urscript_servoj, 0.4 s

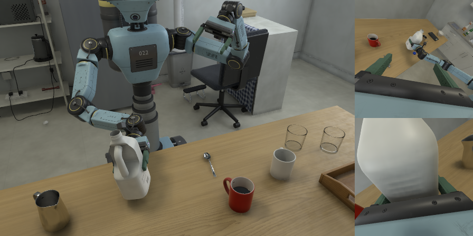R joints 54 22 -60 76 -22 -66 -87, 704 -226 125, 92 -36 -17, -39 -89 -22, 93. L joints 70 41 -17 110 -89 89 17, 457 177 424, 48 -74 -48, -74 -63 22, 110. Torso joints 172. Camera 1426 -319 784, -79 29 -54, 36 93 -2
servoj([0.9479, 0.3918, -1.0396, 1.3342, -0.3859, -1.1545, -1.5179]) # right
rq_move(40) # right
servoj([1.2274, 0.7210, -0.3003, 1.9248, -1.5505, 1.5539, 0.3045]) # left
rq_move(0) # left
set_torso([0.172])

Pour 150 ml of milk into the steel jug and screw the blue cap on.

servoj([0.9735, 0.4885, -0.9721, 1.1881, -0.3307, -0.8231, -1.4257]) # right
rq_move(64) # right
servoj([1.2254, 0.7242, -0.2966, 1.9305, -1.5478, 1.5539, 0.3068]) # left
